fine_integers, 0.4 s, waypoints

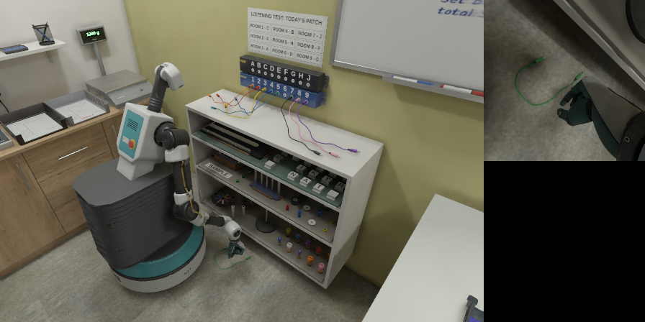R 230 -390 106, -54 1 -84, 84 -1 -54, 0, tips 15 36 124, 16 57 125, 6 43 75, -10 40 66, -21 39 60. Base. Camera -493 -1199 1549, 59 56 -58, 68 -74 -3
23010,-39039,10640,-19150,-18804,5452,0,1468,3649,12419,1607,5744,12542,645,4333,7457,-1010,4044,6598,-2143,3917,5957,0,0,0

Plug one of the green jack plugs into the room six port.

23816,-38402,10142,-22381,-12795,3895,8,1479,3647,12439,1594,5775,12555,647,4331,7387,-1012,4043,6610,-2109,3923,5962,-6,1,0
